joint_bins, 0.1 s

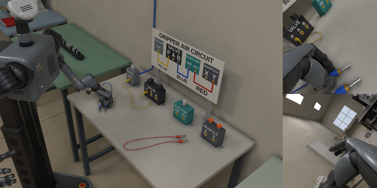R joints -54 11 43 119 -18 38 154, 251 -545 1263, 87 45 17, 43 -89 14, 96, tips 17 -13 122, 29 106 124, 6 107 125, -18 107 121. L joints -42 50 -22 120 -16 -37 71, 306 331 867, 0 -4 -100, -97 -24 1, 11, tips 16 -30 124, 24 -58 125, 6 -56 125, -13 -41 66. Torso joints 826. Base. Camera 836 -1139 2059, -16 80 -58, 98 20 1

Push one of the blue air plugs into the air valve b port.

128 128 128 128 128 128 128 255 128 128 128 128 128 128 128 128 128 128 128 128 128 128 128 128 128 128 128 0 128 128 128 128 128 128 128 129 128 128 128 128 128 128 128 128
